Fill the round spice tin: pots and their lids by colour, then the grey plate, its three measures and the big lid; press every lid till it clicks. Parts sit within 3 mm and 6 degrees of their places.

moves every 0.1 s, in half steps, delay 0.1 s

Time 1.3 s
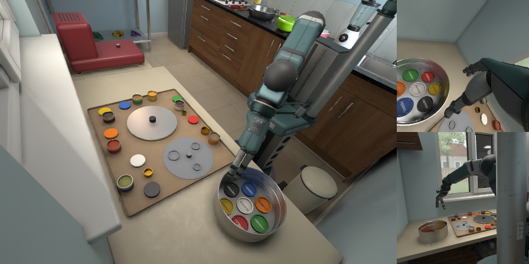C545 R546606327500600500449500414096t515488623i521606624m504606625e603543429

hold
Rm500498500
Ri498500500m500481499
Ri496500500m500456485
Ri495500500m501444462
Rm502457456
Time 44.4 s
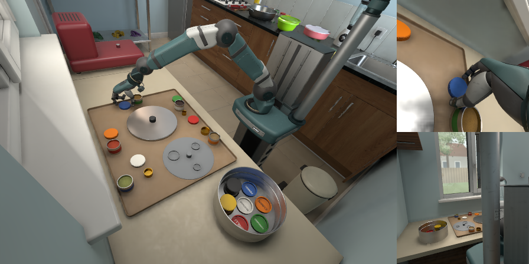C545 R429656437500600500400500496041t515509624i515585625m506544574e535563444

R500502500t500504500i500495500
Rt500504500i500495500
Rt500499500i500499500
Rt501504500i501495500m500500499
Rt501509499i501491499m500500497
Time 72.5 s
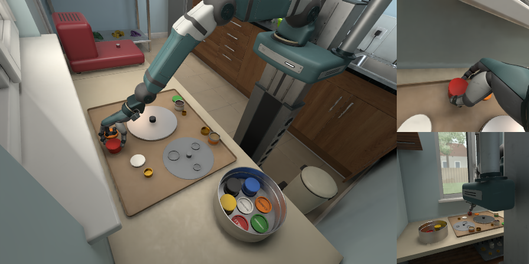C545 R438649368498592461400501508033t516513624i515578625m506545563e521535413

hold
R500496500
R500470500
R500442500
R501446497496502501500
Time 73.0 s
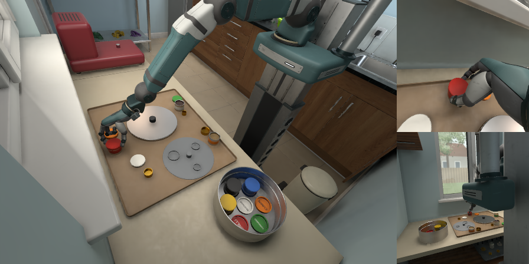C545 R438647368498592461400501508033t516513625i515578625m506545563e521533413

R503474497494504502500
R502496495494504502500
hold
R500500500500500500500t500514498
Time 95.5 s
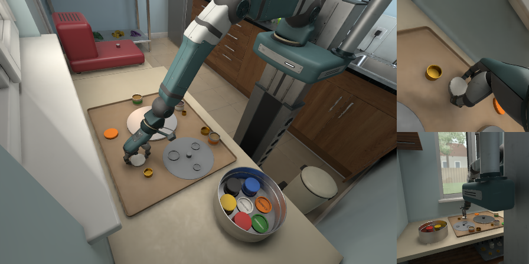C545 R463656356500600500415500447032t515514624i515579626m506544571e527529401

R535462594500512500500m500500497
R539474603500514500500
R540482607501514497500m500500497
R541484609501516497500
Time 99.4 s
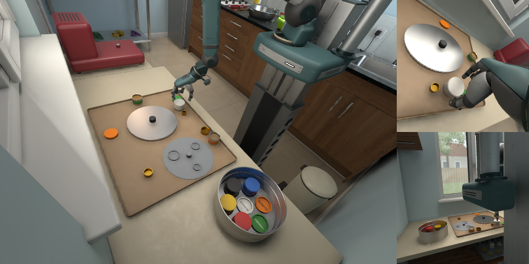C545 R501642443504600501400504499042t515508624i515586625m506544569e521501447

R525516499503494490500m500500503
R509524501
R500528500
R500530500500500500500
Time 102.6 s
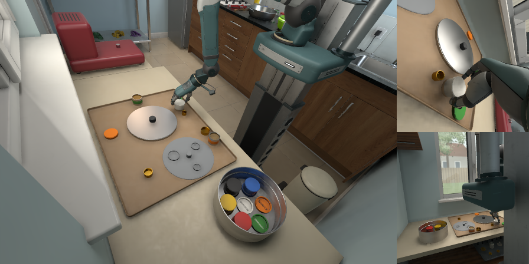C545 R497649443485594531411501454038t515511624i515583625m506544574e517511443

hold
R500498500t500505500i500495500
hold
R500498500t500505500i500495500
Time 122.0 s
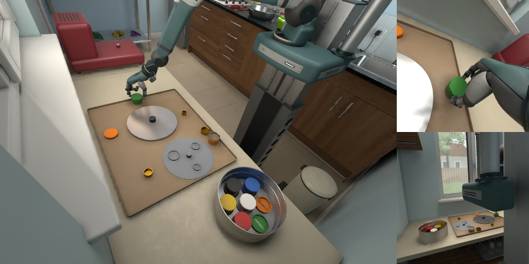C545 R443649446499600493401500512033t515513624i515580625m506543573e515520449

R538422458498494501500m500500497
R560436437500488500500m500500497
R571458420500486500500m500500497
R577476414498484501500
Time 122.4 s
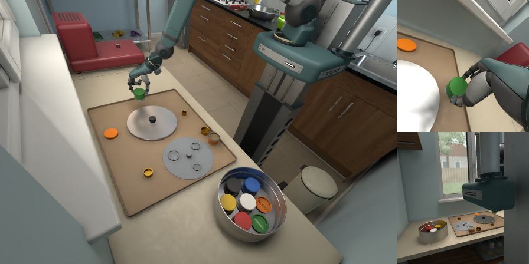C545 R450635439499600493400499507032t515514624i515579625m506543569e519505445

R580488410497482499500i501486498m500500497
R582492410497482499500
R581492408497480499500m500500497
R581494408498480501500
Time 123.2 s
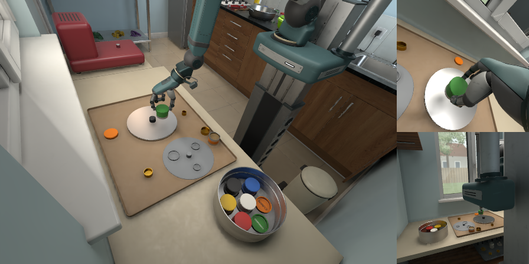C545 R482630403500600491402498481032t515514624i515579625m507544564e528493423

R581492408497474499500
R583492407497474499500
R583492407497474499500
R583492409497474499500
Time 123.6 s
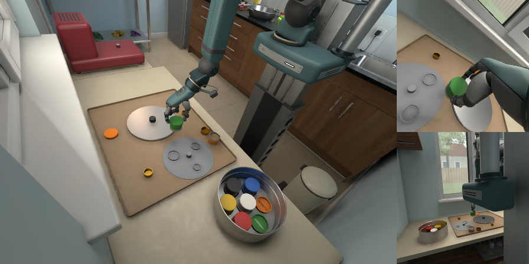C545 R498629385502599490407498464033t515514624i515579625m507544563e535490411

R583492409498472501500
R582492410498472501500
R581492408497472499500
R583492407497472499500
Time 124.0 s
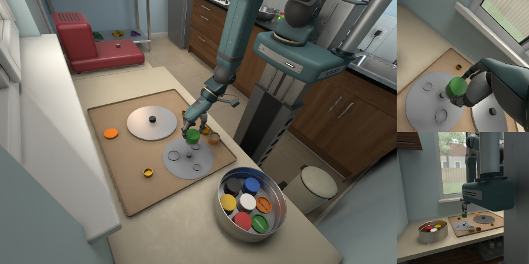C545 R515627368504599490416497446033t515514624i515579625m507544563e544489400

R585492408497472499500
R585492408497474499500
R583492409497474499500
R583492409497474499500
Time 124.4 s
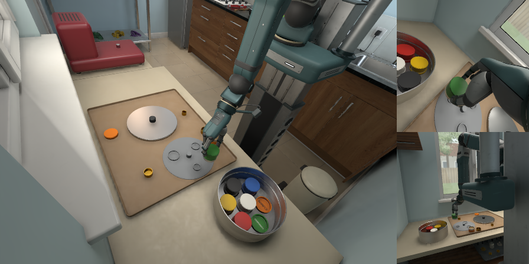C545 R531626349506599489428497431033t515514624i515579625m507544563e555488390

R583492409497476499500
R584492411497476499500
R584492411497476499500t500514498m500501499
R584492411497478499500
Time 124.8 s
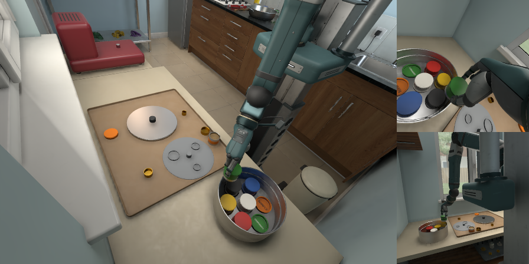C545 R547624331508599490441496419033t515514624i515579625m507544563e567489382

R584492411497480499500
R581494414497480499500
R571504427499484498500
R554514444499488498500
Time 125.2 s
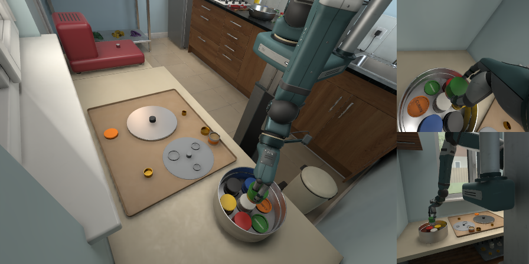C545 R562623315510599490453496412033t515514624i515579625m506545562e578491376

R530512467
R513504489
hold
hold
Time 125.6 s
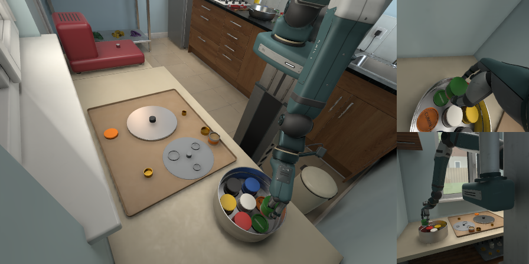C545 R571625305512599490459496409033t515514624i515579625m506545562e582495373

hold
hold
hold
R501536497497502499500
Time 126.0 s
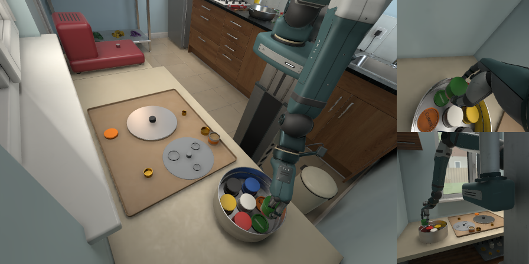C545 R571625305512599490459496409033t515514624i515579625m506545562e582494373

R502572495
R502588495497502499500
R502578495
R504560499
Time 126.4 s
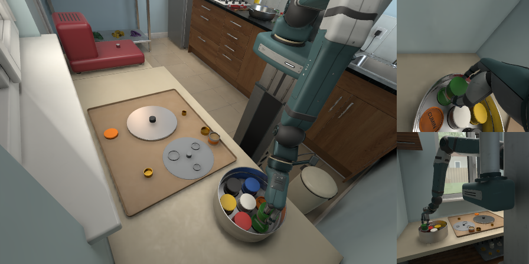C545 R571635304513599489458495409033t515514624i515579625m506545562e581505369

R504546499
R501532497500500500500
R500520500
R500506500
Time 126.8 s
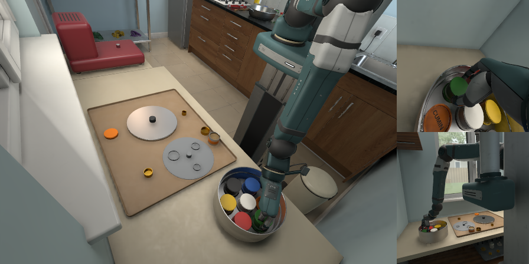C545 R572648304513598489458495409033t515514624i515579625m506545562e581514366

hold
hold
Rt501507500i501493500
Rt499500500i500499500
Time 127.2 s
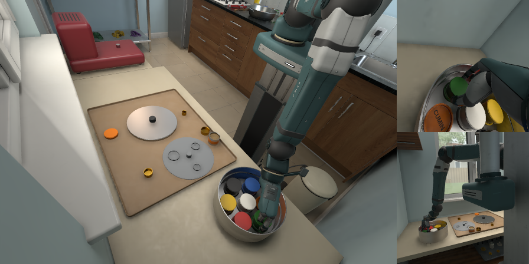C545 R572648304513598488458495409033t515514624i515579625m506545562e581515365

Rt500498500i500502500
Rt500496500i500504500
hold
R498498501
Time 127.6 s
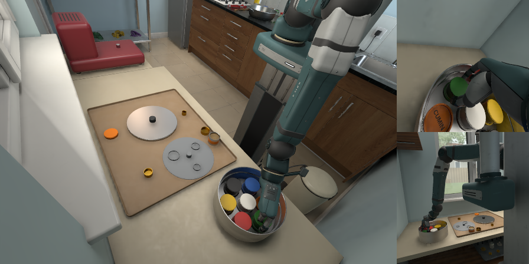C545 R572648304513598488458495409037t514512624i515582626m506545562e581515365

R498488501m500499503
R499476503m500499506
R499462503
R495448504m500500506
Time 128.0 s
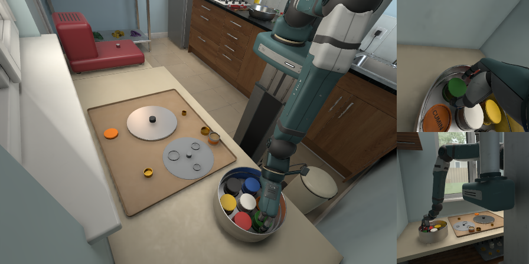C545 R572647304513598488458495409039t515510624i515584626m506545564e581513366

R481436513500504500500m500500506
R462434525501508502500
R436450539503512501500m500499503
R414470551503516503500
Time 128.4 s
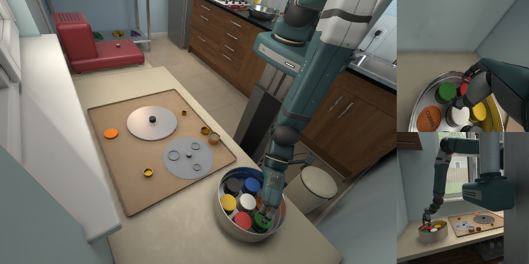C545 R568634306512599488456494411040t515509624i515584626m506544572e579502370

R402490558503518503500m500500501
R398502557503520503500
R396508560503520501500
R396510560503520501500
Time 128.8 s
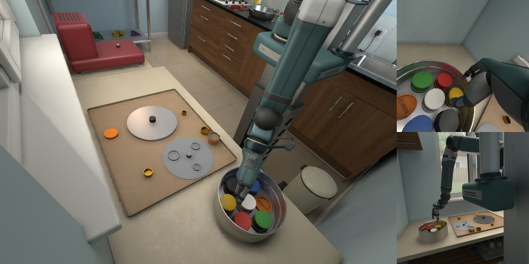C545 R550631317509599488445495417039t515509624i515584626m506544574e569497376

R396510560503520503500
R396510558503520503500
R396510560503520503500
R396510560503520501500
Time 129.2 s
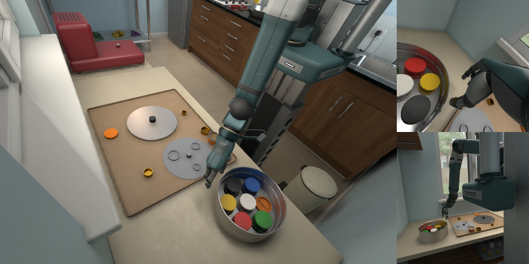C545 R529633329506599489434496425039t515509624i515584626m506544574e557498382

R395508561504520500500
R395508561505520502500
R396510560503518503500
R396510560503518503500
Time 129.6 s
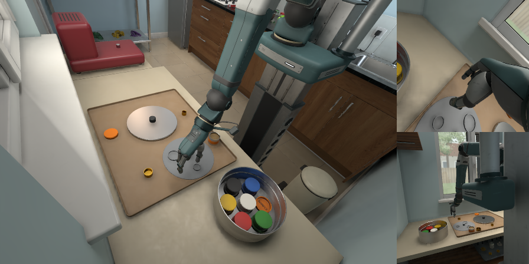C545 R508635341504600491424498435039t515509624i515584626m506544574e546500389

R396508560503518501500
R397508562504518500500
R397510562503516501500
R397510562503516503500
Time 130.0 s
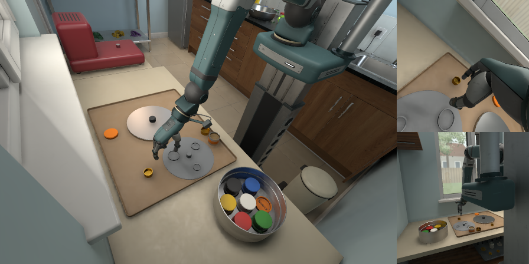C545 R488637353503600493416498446039t515509624i515584626m506544574e536504397

R397510562503516503500
R396508560504514500500
R398508559504514500500
R399508561503514501500
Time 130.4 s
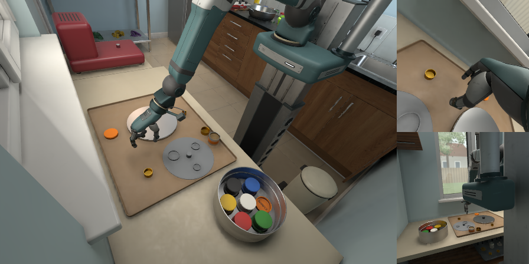C545 R467639365501600495411499455039t515509624i515584626m506544574e528510405

R399508561503512503500
R399510561503512503500
R398512559503510501500
R402514558504510500500
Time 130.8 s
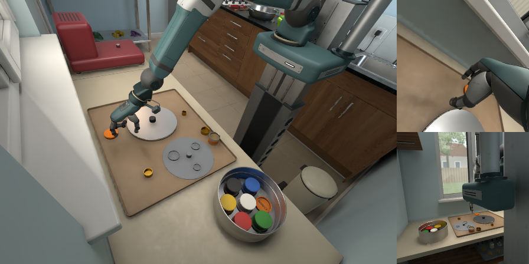C545 R446641377500600498407499464039t515509624i515584626m506544574e522519414

R418520548503508501500
R437524538503506501500
R466516523
R488506509
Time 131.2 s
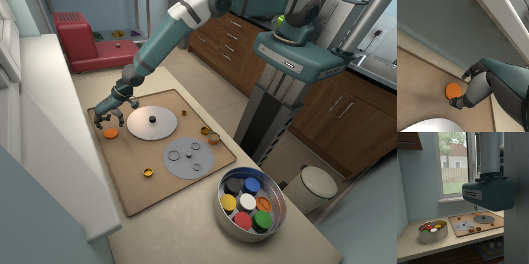C545 R429645387501600500405501469039t515509624i515584626m506544574e518534420

hold
hold
R500520500t501499500i500502500
R500538500
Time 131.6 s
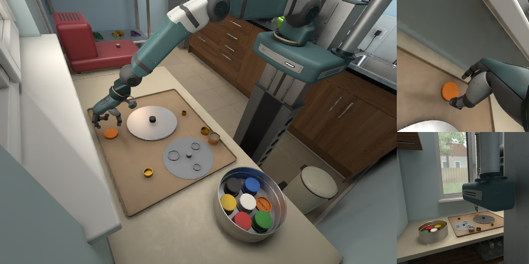C545 R428645388500600500405500469039t515509624i515584626m506544574e518536421

R500548500
R499542498t500499500
R500532500
R500520500
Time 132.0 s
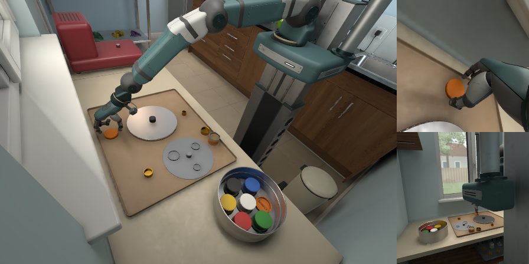C545 R428654388501600500405501469041t515509624i515586626m506544574e519545421

R500510500
hold
hold
hold
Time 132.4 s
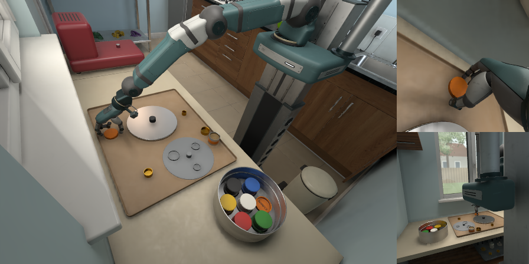C545 R428657388500600500405500469041t515508624i515586626m506544574e519549421

Rt500505500i500496500
R500502500
Rt500505500i500496500
Rt500504500i500495500
hold
Rt500499500i500500499
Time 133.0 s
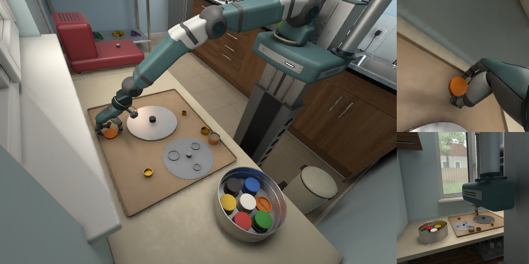C545 R428657388500600500405500469035t515513624i515582626m506544574e519549421

Rt500504500i500496500m500500499
R503498501t501509499i501491499m500500497
R520478501t501513499i501487499
R543458501500498500500m500500497
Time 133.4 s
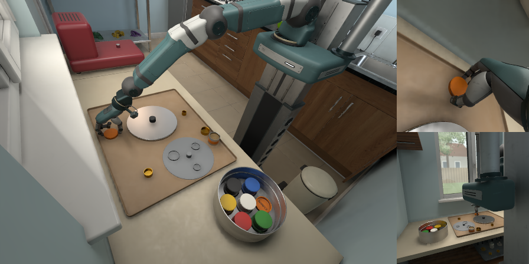C545 R428657388500600500405500469033t515514624i515581625m506544573e519548421

R575452502500496500500t501514498i501486498m500500497
R597464502500496500500m500500497
R608476502500494500500m500500497
R608484502501494497500m500500497
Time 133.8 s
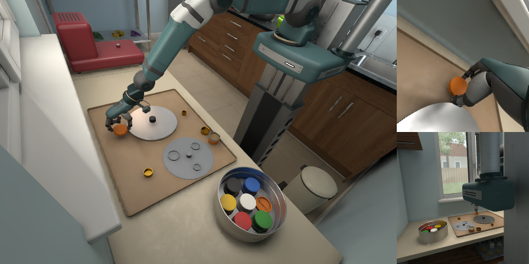C545 R441649388499600500405499467032t515515624i515580625m506544569e519527419

R610488502501494497500
R609488500501492497500m500500497
R610488502501492497500
R610488502499492498500
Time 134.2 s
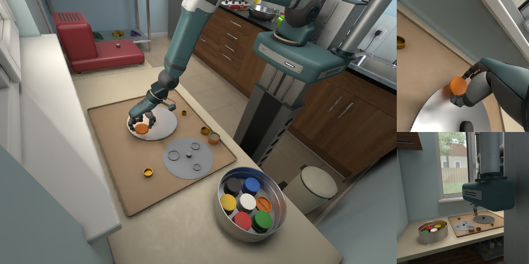C545 R463645389500600500407500463032t515515624i515580625m507544566e523513416

R609488500499492498500m500501498
R609488500500490500500
R609490500502490499500
R610490502501488497500
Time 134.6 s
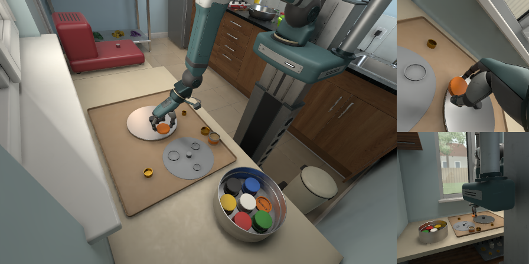C545 R486643389499600500410499457033t515515624i515580625m507545563e527504413

R609488500501488497500
R609488500499488498500
R609488500500486500500
R611490501500484500500
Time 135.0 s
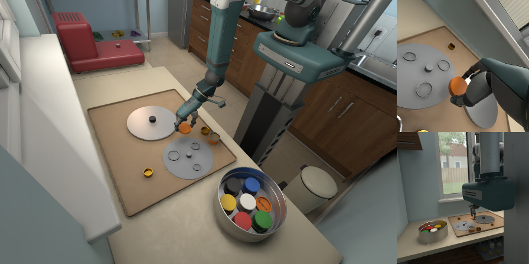C545 R508640390500600500413500450033t515515624i515580625m507545563e532499408

R609490500499482498500
R607494501499482498500
R590504501499484498500
R568512500499486498500
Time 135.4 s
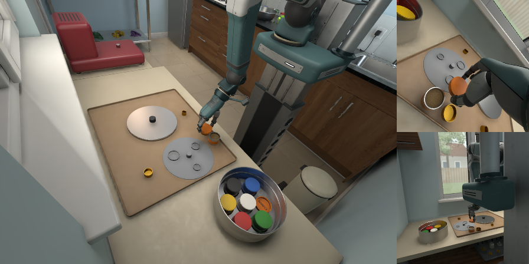C545 R530638390500600500420500440033t515515624i515580625m507545563e537499400

R538510499
R514504497
hold
hold
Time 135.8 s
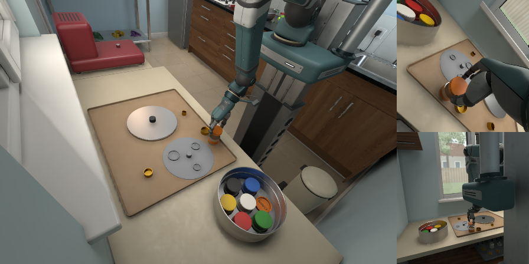C545 R539640390500600500424500435033t515515624i515580625m507545563e539503395

R500518500
R500534500499500503500
R499540498
R499532498498500501500
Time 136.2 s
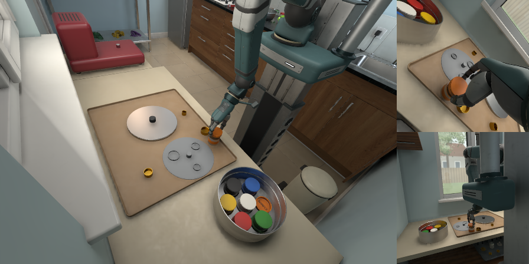C545 R539643390500600500424500435033t515515624i515580625m507545563e538507394

R500524500
R501518502
hold
hold
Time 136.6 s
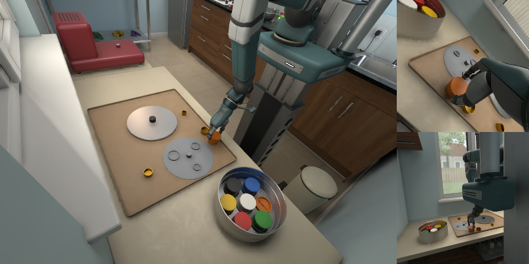C545 R539649390499600499424499435033t515515624i515580625m507545563e537513393

hold
Rt500510499i501490499
R500500500t500504500i500497500
Rt500499500i500501500
R500498500t500497500i500503500
R498482501t500495500i500505500
R501466504t500494500i500505500m500499505
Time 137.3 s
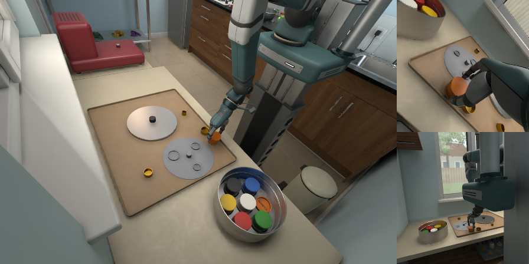C545 R539649390500600499424499435035t515513624i515581625m507545563e537513393

R514464514506496498500t500496500i500503500m500500506
R528474524512494493500m500500506
R532488529515492490500m500500506
R529500526514492493500m500499505
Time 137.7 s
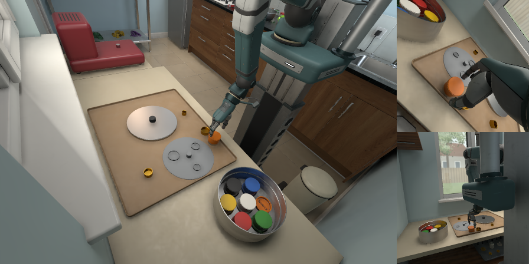C545 R542643393502600503425503434042t515508624i515586625m507545568e538506394

R517514517m500499504
R507524506504498499500
R500530500
R500528500
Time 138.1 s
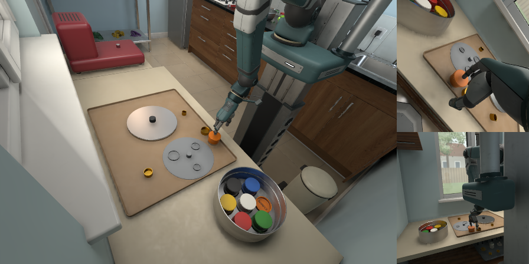C545 R546645397505599510428510431042t515507624i515586625m507543574e538507394

R501532502
R501532502i501502501
hold
R502526506i502504502
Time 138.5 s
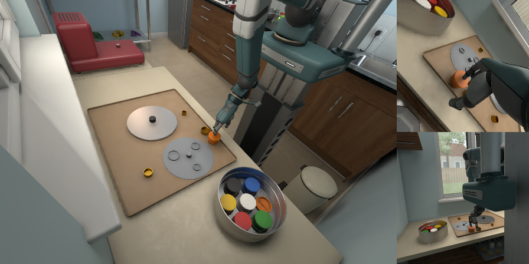C545 R546646396502600507428506431041t515507624i514583624m506543574e538510393

R502504506i503505502
R499482503
R491476493506494498500i503504501
R486476484505488507500i500500501
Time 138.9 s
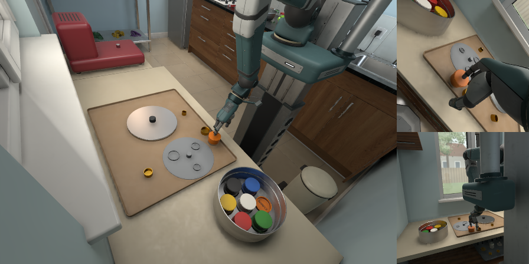C545 R546645396503600508428508431042t515507624i516587626m506543574e538507394

R475488473502480516500i499498500
R465500464500476522500
R474516471499484515500
R491528488500492506500
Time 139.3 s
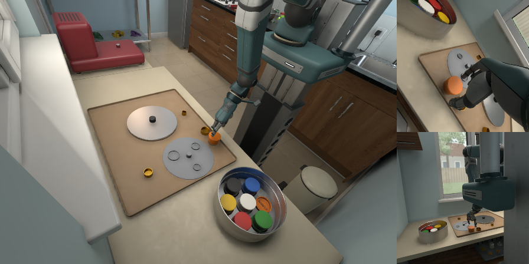C545 R541642391492599509437502423042t515507624i516586626m506543574e540504393

R499536498499498503500
R500536500
R500524500
hold
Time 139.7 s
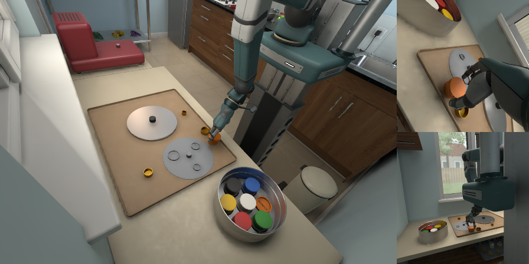C545 R539648390489599508439500421042t515507624i516585626m506543574e538512391

hold
hold
Rt500505500i499497499
R500498500
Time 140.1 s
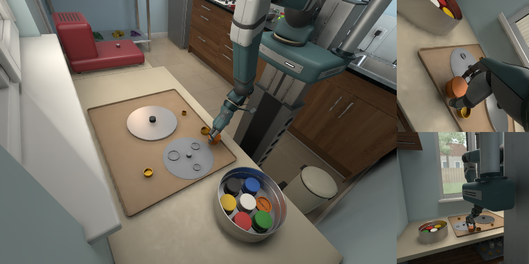C545 R539649390489599508439500421042t515507624i516585626m506543574e538513391

Rt500505500i500496500
Rt500504500i500495500
Rt500504500i500495500
Rt500499500i501500500
Rt501504500i501496500
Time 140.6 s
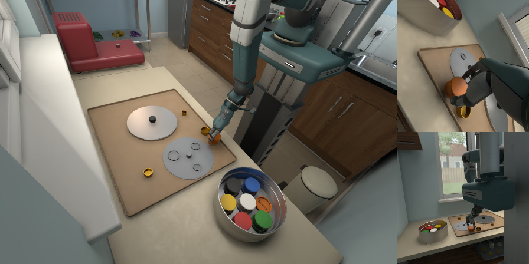C545 R539649390489599508439500421034t515513624i515580625m506543574e538513391

R500494500t501509499i501491499m500500497
R500462500t501513499i501486499
R502428495500498500500m500500497
R511408479500492500500t500514498i501486498m500500497
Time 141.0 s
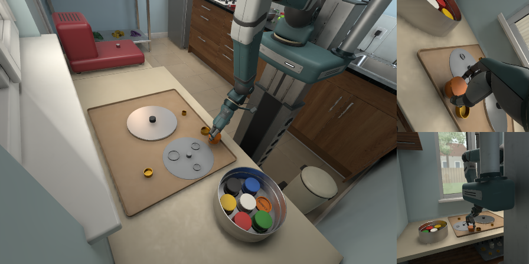C545 R539646390489599508439500421032t516514624i515579625m507544572e539510392

R526408460500484500500m500500497
R540426436500476500500m500500497
R548450418500470500500m500500497
R555472407500468500500
